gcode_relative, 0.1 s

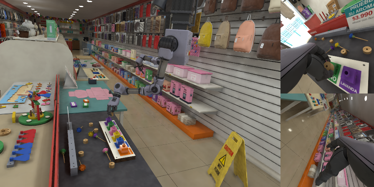R 539 -697 327, -35 -46 -82, 62 -77 16, 96, tips 15 -12 123, 26 105 124, 5 106 125, -16 106 122, -40 102 103. L 412 321 140, -1 1 -100, 3 -100 -1, 26, tips 15 -25 124, 22 -65 125, 5 -67 125, -12 -43 56, -28 -40 51. Base. Camera -272 1564 745, 32 -90 -28, -93 -36 8

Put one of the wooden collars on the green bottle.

T2 G91 G1 X0.0 Y0.0 Z0.0 A0.0 B0.0 C0.0 S10.4
T2 M100 (thumb) 0.0 -4.1 -2.0
T2 M100 (index) -1.0 1.0 -1.1
T2 M100 (middle) 0.0 1.0 -2.0
M100 (base) 9.6 -12.1 2.6
